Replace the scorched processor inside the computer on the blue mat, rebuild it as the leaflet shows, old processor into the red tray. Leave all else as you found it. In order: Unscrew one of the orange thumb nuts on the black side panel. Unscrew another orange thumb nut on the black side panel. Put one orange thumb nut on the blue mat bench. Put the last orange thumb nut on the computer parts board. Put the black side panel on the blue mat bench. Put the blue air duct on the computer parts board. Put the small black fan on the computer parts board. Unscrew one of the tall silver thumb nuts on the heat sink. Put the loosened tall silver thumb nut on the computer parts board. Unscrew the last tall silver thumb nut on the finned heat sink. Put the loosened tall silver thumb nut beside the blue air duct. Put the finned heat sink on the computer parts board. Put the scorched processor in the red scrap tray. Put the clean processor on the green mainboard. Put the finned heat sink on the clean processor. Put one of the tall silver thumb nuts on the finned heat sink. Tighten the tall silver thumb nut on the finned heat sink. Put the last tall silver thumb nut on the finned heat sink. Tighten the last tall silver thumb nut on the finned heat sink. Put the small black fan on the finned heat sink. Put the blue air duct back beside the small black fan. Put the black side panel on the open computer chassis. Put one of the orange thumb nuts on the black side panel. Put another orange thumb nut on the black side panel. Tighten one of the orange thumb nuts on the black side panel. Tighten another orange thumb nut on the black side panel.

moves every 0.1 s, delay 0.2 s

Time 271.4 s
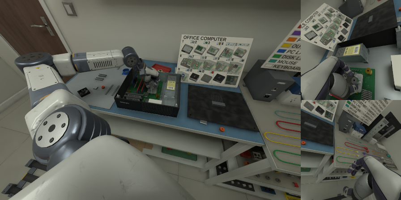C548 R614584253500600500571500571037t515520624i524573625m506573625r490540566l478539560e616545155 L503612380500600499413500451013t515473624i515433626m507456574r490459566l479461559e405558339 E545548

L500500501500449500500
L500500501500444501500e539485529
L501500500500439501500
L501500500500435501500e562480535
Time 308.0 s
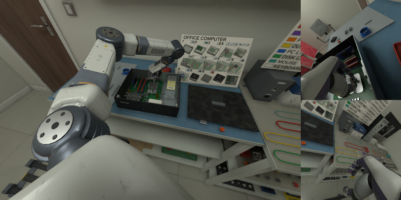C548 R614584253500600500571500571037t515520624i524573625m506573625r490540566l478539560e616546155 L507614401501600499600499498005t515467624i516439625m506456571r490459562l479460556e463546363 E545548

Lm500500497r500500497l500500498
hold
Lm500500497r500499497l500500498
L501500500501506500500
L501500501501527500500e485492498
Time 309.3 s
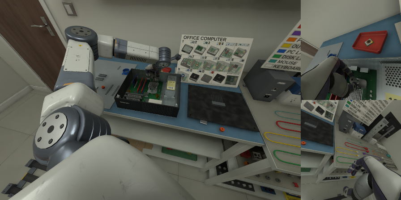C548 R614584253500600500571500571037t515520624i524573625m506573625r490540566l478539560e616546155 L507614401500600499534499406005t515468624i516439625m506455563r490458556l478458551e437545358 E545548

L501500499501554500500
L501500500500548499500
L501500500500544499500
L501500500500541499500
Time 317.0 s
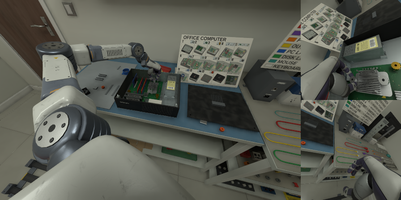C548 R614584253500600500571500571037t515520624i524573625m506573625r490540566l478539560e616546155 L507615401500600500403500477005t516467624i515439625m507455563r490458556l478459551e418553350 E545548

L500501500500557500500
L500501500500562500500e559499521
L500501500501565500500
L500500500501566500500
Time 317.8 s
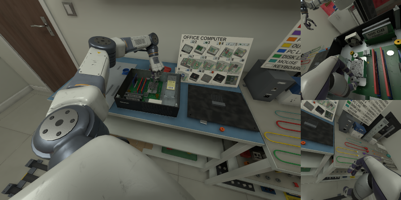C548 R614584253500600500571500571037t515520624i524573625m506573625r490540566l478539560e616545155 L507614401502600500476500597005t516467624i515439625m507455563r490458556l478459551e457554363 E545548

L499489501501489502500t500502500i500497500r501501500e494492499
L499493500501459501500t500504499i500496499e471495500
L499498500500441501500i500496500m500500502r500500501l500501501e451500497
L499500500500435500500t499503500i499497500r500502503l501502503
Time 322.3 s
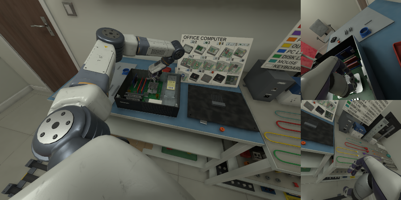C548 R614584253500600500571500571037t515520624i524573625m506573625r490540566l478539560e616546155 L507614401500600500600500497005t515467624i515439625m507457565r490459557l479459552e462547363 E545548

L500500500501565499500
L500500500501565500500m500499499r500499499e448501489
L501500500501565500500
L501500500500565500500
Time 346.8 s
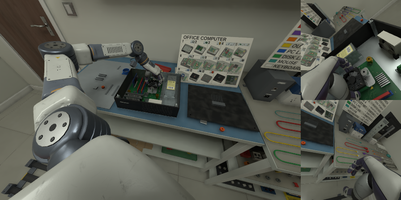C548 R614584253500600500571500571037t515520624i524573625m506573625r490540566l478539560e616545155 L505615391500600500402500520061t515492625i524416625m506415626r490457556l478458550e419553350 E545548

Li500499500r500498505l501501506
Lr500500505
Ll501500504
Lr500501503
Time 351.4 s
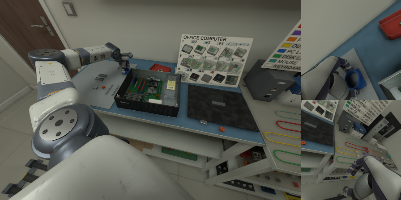C548 R614584253500600500571500571037t515520624i524573625m506573625r490540566l478539560e616545155 L453624440500600500482500402047t515484624i524422625m506422625r490460564l479460558e411557345 E545548

Lr500500497l500500498
Ll500500498
Li500506500m500505499r500499497l500500498
hold
Lr500499497l500499498
hold
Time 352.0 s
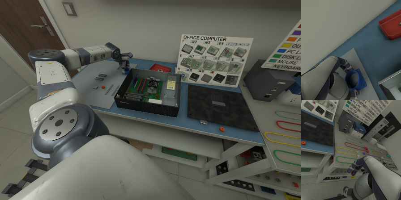C548 R614584253500600500571500571037t515520624i524573625m506573625r490540566l478539560e616545155 L453624440500600500482500402047t515485624i524424625m506424625r490460560l479460554e411557345 E545548

hold
L500491500i499506499r500499499l500499499
L500482500
L500469500
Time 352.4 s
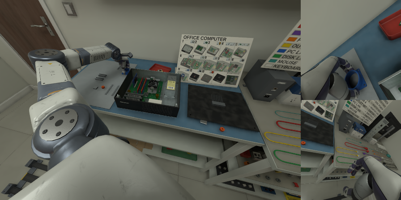C548 R614584253500600500571500571037t515520624i524573625m506573625r490540566l478539560e616545155 L453624440500600500482500402047t515485624i524424626m506424625r490459557l478459552e411557345 E545548

L500463499r499499499
L501458499500501499500
L502458498500503500500
L511462490500510500500
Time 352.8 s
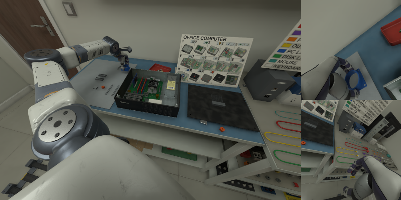C548 R614584253500600500571500571037t515520624i524573625m506573625r490540566l478539560e616545155 L453613440500600500482500402046t515485624i524424626m506424625r490458556l478458551e409556343 E545548

L522469479500519500500
L534481467500530500500
L542491460500537500500
L546499456500541500500
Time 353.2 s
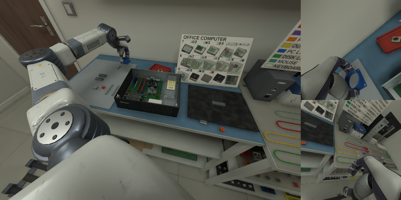C548 R614584253500600500571500571037t515520624i524573625m506573625r490540566l478539560e616545155 L457599436500600500470500405046t515485624i524424626m506424625r489457556l478458551e407556342 E545548

L547501455500542500500
L548501454500543500500
L549500454499543499500
L549500454499543499500
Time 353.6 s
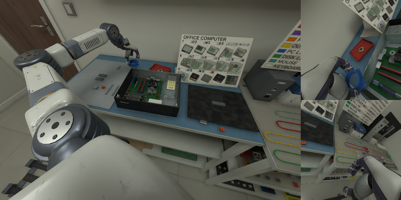C548 R614584253500600500571500571037t515520624i524573625m506573625r490540566l478539560e616545155 L474596420500600501426501433046t515485624i524424626m506424625r489457556l478458551e406556340 E545548

L548502455499542500500
Re499500500 L546507457499540500500e522493517
L542512461499536500500
L527521475500525499500
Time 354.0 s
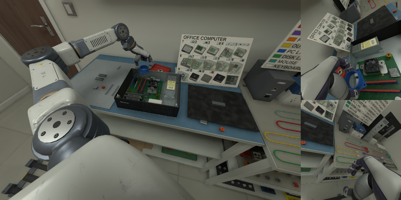C548 R614584254500600500571500571037t515520624i524573625m506573625r490540566l478539560e616545155 L492596402500600501401500484046t515485624i524424626m506424625r489457556l478458551e410555344 E545548

L513528487499513500500
L503522496
hold
hold
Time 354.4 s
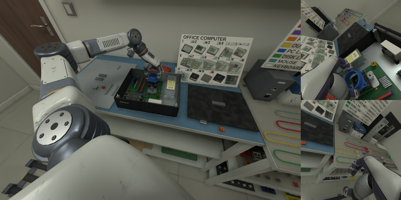C548 R614584254500600500571500571037t515520624i524573625m506573625r490540566l478539560e616545155 L504603391500600501402500521046t515485624i524424626m506424625r489457556l478458551e417554349 E545548

hold
hold
L500503501
L501505501
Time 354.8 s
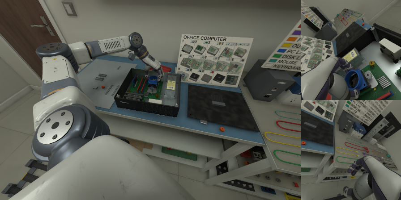C548 R614584254500600500571500571037t515520624i524573625m506573625r490540566l478539560e616545155 L505605391500600500402500521046t515485624i524424626m506424625r489457556l478458551e417554349 E545548

L501506501500499500500
L501506500
L500506500
L500506500
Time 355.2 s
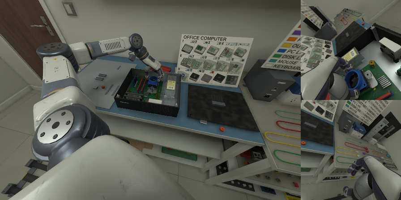C548 R614584253500600500571500571037t515520624i524573625m506573625r490540566l478539560e616545155 L505607391500600500402500521046t515485624i524424626m506424625r489457556l478458551e418554350 E545548

L500505500t502488499
L500504500
hold
L500500500
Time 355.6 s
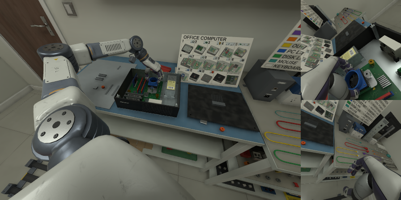C548 R614584253500600500571500571037t515520624i524573625m506573625r490540566l478539560e616545155 L505609391500600500402500520046t515485624i524424626m506424625r489457556l478458551e418554350 E545548

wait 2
Lt500494499i500503499m500503499
Lt499500500i500501500m500501500
Lt500502500i500498500m500498500
Lt500504500i500496500m500495500
Lt500509500i500488500m500489500r500501502l500501501
Li500490500r501503503l500500503
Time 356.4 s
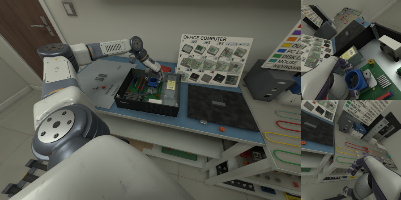C548 R614584253500600500571500571037t515520624i524573625m506573625r490540566l478539560e616545155 L505610391500600500402500520050t515487624i524422626m506423625r489457556l478458551e418555350 E545548

Lt500504500i499494500m500494500r500502506l500501504
Lr500501504l501503504
Lr500500503l501502505
Lr500500502
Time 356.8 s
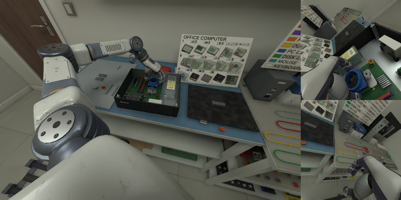C548 R614584253500600500571500571037t515520624i524573625m506573625r490540566l478539560e616545155 L505610391500600500402501520067t515495624i524412626m506413625r490460560l478459554e418555350 E545548

Lr500500502
Lr500500502l500500502
Lr500500502
Lr500500502
L500498500r500500502
L500495500l501500500
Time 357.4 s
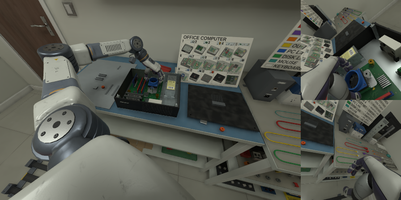C548 R614584253500600500571500571037t515520624i524573625m506573625r490540566l478539560e616545155 L505610391500600500402501520066t515494624i523412626m506413625r490460565l478461560e418555350 E545548

L500487500
L500477500
L500469500
L500465500
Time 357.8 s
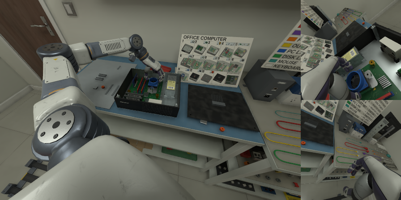C548 R614584253500600500571500571037t515520624i524573625m506573625r490540566l478539560e616545155 L505606391501600500402501520066t515494624i523412626m506413625r490460566l479461560e418554349 E545548

L500472500
L500484500
hold
L500500500
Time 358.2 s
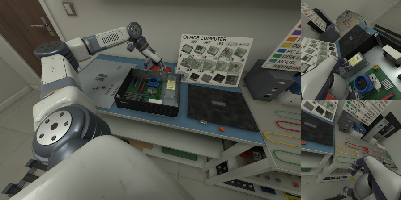C548 R614584254500600500571500571037t515520624i524573625m506573625r490540566l478539560e616545155 L505594391501600500402501520066t515494624i523412626m506413625r490460566l479461560e418553350 E545548

hold
L500500499 B499500501
B498502508
B496506520
B493512536
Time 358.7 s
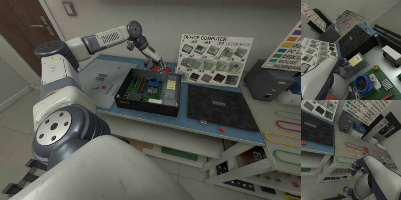C548 R614584253500600500571500571037t515520624i524573625m506573625r490540566l478539560e616545155 L505594391500600500402500520066t515494624i523412626m506413625r490460566l479461560e418553350 E545548

B491516550
B489521562
B488524569
B488526574
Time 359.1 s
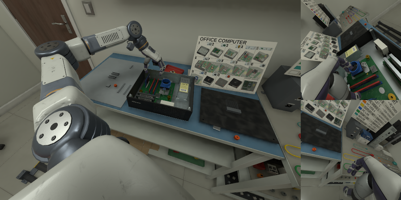C548 R614584254500600500571500571037t515520624i524573625m506573625r490540566l478539560e615545152 L505594391500600500402500520066t515494624i523412626m506413625r490460566l479461560e421553351 E545548

B489527577
B491527575
B494526570
B496523563
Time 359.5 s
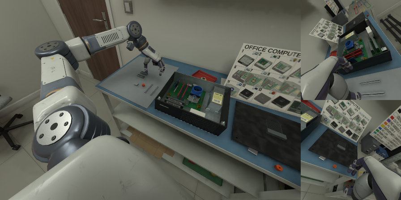C548 R614583253500600499571500571037t515520624i524573625m506573625r490540566l478539560e616545151 L505594391501600500402501520066t515494624i523412626m506413625r490460566l479461560e422553350 E545548

B497519551
B498514538
B499509523
hold
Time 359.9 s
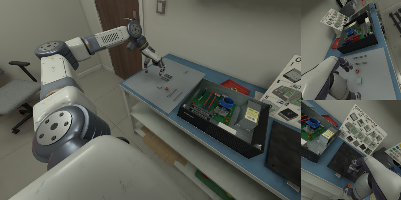C548 R614583253500600499571501571037t515520624i524573625m506573625r490540566l478539560e616545153 L505594390501600500402501520066t515494624i523413626m506413625r490460566l479461560e420553349 E545548

hold
hold
hold
hold
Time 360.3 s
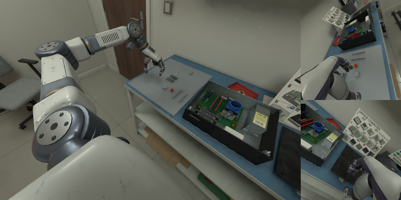C548 R614584253500600500571500571037t515520624i524573625m506573625r490540566l478539560e616545155 L505594391501600500402501520066t515494624i523413626m506413625r490460566l479461560e417553349 E545548

hold
hold
hold
E496500
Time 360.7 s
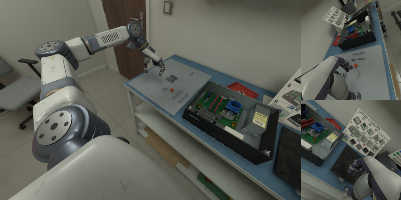C548 R614583253500600500571500571037t515520624i524573625m506573625r490540566l478539560e616545155 L505594391501600500402501520066t515494624i523413626m506413625r490460566l479461560e418553349 E545548

E478500
E447500
E412500
E384500
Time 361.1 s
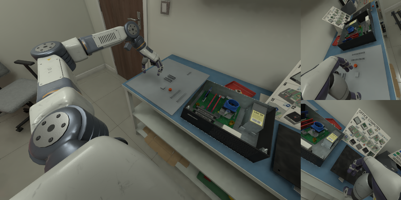C548 R613583258500600500568500573037t515520624i524573625m506573625r490540566l478539560e619545160 L499594391501600500401501516066t515494624i523413626m506413625r490460566l479461560e413553346 E543548

E372500
E379500
E403500
E439500
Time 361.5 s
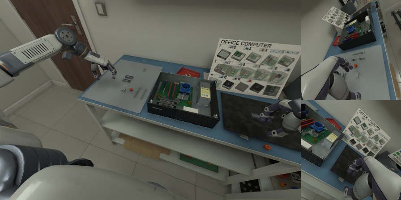C548 R591584305500600500528500596037t515520624i524573625m506573625r490540566l478539560e640545220 L430594374500600500404501471066t515494624i523413626m506413625r490460566l479461560e373553296 E517548

hold
hold
hold
hold
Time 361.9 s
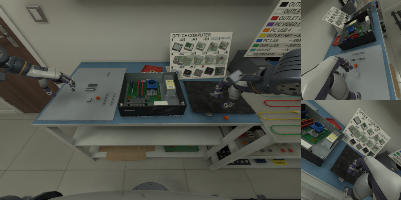C548 R569584327500600500502500600037t515520624i524573625m506573625r490540566l478539560e639545258 L395594350500600500416500446066t515494624i523413626m506413625r490460566l479461560e361553260 E501548

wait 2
R514505522
R527510544
R537514558
R537515559
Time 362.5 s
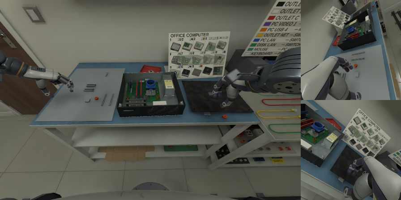C548 R570584330500600500501500600037t515520624i524573625m506573625r490540566l478539560e639546259 L395594349500600500416501446066t515494624i523413626m506413625r490460566l479461560e361553259 E501548

R537514558501499500500
R537513557e493496520
R537514557
R535517555
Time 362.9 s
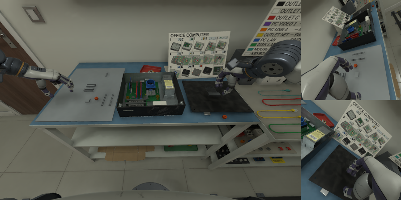C548 R584590352500600499501501600037t515520624i524573625m506573625r490540566l478539560e638547264 L395594349500600500416500446066t515494624i523413626m506413625r490460566l479461560e361553259 E501548

R526525542
R517532528
R508536513
R504537505
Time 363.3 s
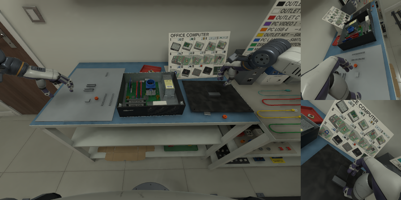C548 R597597373500600499500501600037t515520624i524573625m506573625r490540566l478539560e634546274 L395594349500600500416500446066t515494624i523413626m506413625r490460566l479461560e361553259 E501548

R501537501e499506503
R500536500
R500523500
hold
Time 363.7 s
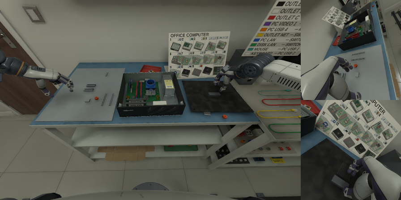C548 R599611376500600499500501600037t515520624i524573625m506573625r490540566l478539560e633550277 L395594349500600500416500446066t515494624i523413626m506413625r490460566l479461560e361553259 E501548

hold
hold
hold
hold
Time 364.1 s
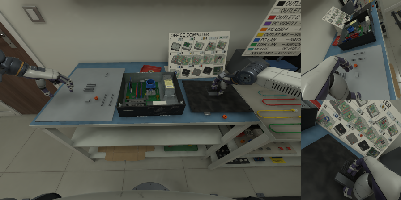C548 R599617376500600500500500600037t515520624i524573625m506573625r490540566l478539560e633551278 L395594349500600500416500446066t515494624i523413626m506413625r490460566l479461560e361553259 E501548

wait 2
R500501500
R500503501
R500506501
R500507501
R500506500
